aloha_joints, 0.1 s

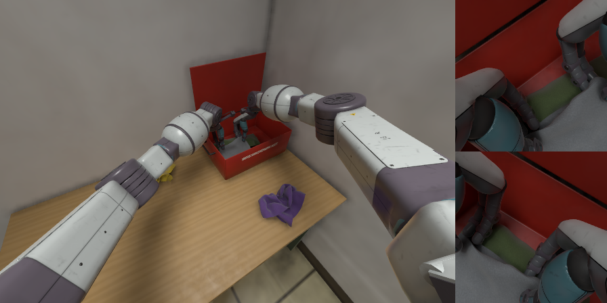R joints 86 26 -105 41 112 -53 -13, 860 -261 876, -37 0 -93, 85 40 -34, 15, tips 22 41 153, 30 75 154, 6 77 155. L joints 68 0 -61 49 41 -72 53, 826 -135 875, -31 -20 -93, -94 -10 34, 15, tips 21 -40 153, 30 -76 155, 6 -75 155. Torso joints 563. Base. Head -12 45. Camera 115 -17 1546, 69 -15 -71, -21 -98 0
[1.185, 0.007, -1.061, 0.851, 0.715, -1.249, 0.922, 0.12, 0.021, -0.040, 0.153, 0.030, -0.076, 0.155, 0.006, -0.075, 0.155, 1.504, 0.460, -1.830, 0.709, 1.946, -0.931, -0.230, 0.12, 0.022, 0.041, 0.153, 0.030, 0.075, 0.154, 0.006, 0.077, 0.155, 0.563, 0.000, 0.000, 0.000, -0.211, 0.786]

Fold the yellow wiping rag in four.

[1.181, 0.022, -1.072, 0.890, 0.680, -1.234, 0.948, 0.15, 0.021, -0.040, 0.153, 0.030, -0.077, 0.155, 0.006, -0.076, 0.155, 1.512, 0.488, -1.831, 0.768, 1.924, -0.876, -0.205, 0.15, 0.022, 0.040, 0.153, 0.030, 0.076, 0.154, 0.006, 0.076, 0.154, 0.563, 0.000, 0.000, 0.000, -0.212, 0.786]
